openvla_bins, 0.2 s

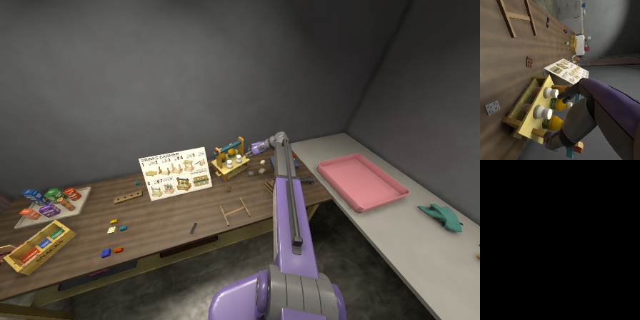R 80 -38 1066, -33 16 93, -87 32 -36, 70, tips 15 5 122, 24 90 123, 7 90 123, -8 32 78, -18 32 70. Base. Camera 897, 0 -74 -67

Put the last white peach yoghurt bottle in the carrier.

145 129 122 128 128 128 192 128 128 128 128 128 128 128 128 128 128 128 128 128 128 128 128 128 128
